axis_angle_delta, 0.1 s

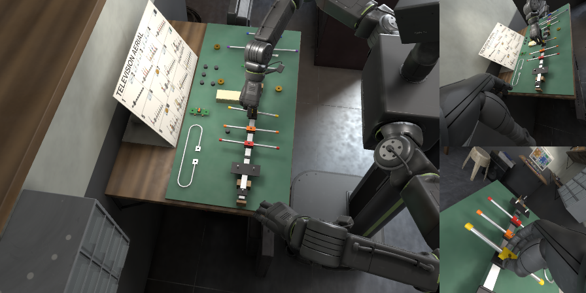R 446 -42 81, 0 0 -100, 9 100 0, 10, tips 12 28 104, 20 50 105, 5 51 105, -9 36 47, -18 35 43. L 344 419 302, 0 0 -100, -70 72 0, 81, tips 13 10 103, 18 -89 104, 3 -90 105, -11 -90 102, -24 -88 86. Base. Camera 419 700 1122, 10 -49 -87, -99 -16 -2

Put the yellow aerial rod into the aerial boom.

right position: 0.1 0.0 -0.5; rotation: 0.03 -0.43 0.90 0.1; gripper: 0.0; thumb: 0.3 2.4 -1.0; index: -0.2 -1.2 -0.5; middle: 0.0 -1.1 -0.5; ring: 0.0 0.0 0.0; little: 0.0 0.0 0.0
left position: 0.0 0.0 0.0
base: 0.0 0.0 0.0
